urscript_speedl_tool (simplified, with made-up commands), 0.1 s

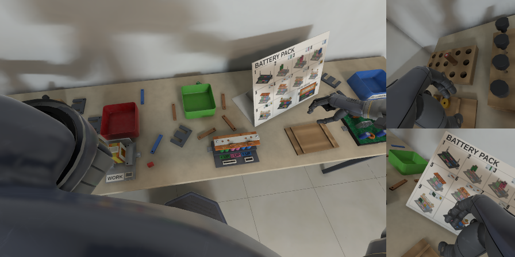R 487 565 356, -33 94 4, -54 -23 81, 34, tips 15 22 124, 23 71 125, 6 71 125, -10 40 66, -21 39 59. L -729 618 307, 1 100 0, 72 -1 -69, 36, tips 15 -22 124, 24 -72 126, 6 -72 126, -10 -40 66, -21 -39 59. Base. Head 22 62. Camera 1557, 0 88 47, 100 0 0

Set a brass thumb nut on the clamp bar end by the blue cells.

right: speedl(in_tool([0.000, 0.000, 0.000, 0.00, 0.00, 0.00]), a=5)
right: rq_move(165)
right: set_thumb([0.000, 0.000, 0.000])
right: set_index([0.000, 0.000, 0.000])
right: set_middle([0.000, 0.000, 0.000])
right: set_ring([0.000, 0.000, 0.000])
right: set_little([0.000, 0.000, 0.000])
left: speedl(in_tool([0.000, 0.003, 0.009, 0.00, 0.00, 0.00]), a=5)
left: rq_move(160)
left: set_thumb([0.000, 0.000, 0.000])
left: set_index([0.000, 0.000, 0.000])
left: set_middle([0.000, 0.000, 0.000])
left: set_ring([0.000, 0.000, 0.000])
left: set_little([0.000, 0.000, 0.000])
set_base([0.000, 0.000, 0.00])
set_head([0.00, 0.00])
